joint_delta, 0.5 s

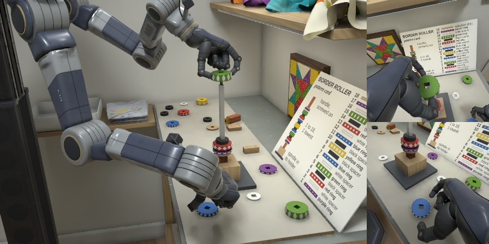R joints 51 27 -8 62 48 -100 -60, 420 -359 50, -24 41 -88, 87 50 0, 39, tips 15 10 115, 15 84 116, 6 44 74, -10 41 66, -21 39 59. L joints -19 61 -49 82 12 -93 89, 499 -191 309, 9 -44 -89, -98 -22 1, 33, tips 15 -14 111, 15 -79 111, 7 -45 63, -10 -42 56, -22 -42 51. Torso joints 647. Base. Camera 290 -1111 544, 10 93 -35, 99 -13 -5

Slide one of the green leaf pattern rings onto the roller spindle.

R500500500500500500500501t500501501i500499500m500500500r500500500l500500499 L506462485496475535509485t500494499i501506499m500500500r500500501l500500500 B500500500
